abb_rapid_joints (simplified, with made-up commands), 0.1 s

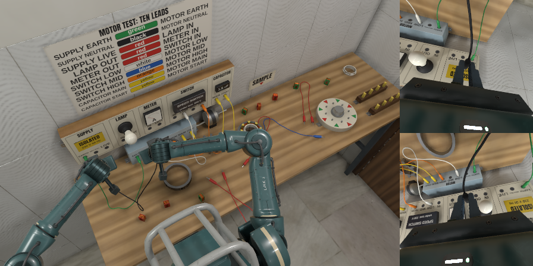R joints 120 24 -102 98 84 -77 74, 541 -62 273, 57 -1 -82, -1 100 -2, 12. L joints 124 34 -104 97 87 -76 64, 558 135 300, 57 1 -82, -1 100 0, 12. Torso joints 368. Base. Camera -80 70 1288, 50 -27 -83, -48 -88 -1
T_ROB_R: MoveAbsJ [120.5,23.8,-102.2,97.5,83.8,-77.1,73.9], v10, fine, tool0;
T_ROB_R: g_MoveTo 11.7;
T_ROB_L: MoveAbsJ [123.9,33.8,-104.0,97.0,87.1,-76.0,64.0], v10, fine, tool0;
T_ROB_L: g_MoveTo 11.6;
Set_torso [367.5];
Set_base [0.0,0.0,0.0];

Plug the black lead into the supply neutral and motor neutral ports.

T_ROB_R: MoveAbsJ [115.8,23.7,-104.9,98.4,78.7,-73.0,76.8], v300, fine, tool0;
T_ROB_R: g_MoveTo 0.0;
T_ROB_L: MoveAbsJ [121.0,32.0,-104.6,93.4,85.3,-73.8,62.8], v150, fine, tool0;
T_ROB_L: g_MoveTo 0.0;
Set_base [-0.3,0.1,0.0];
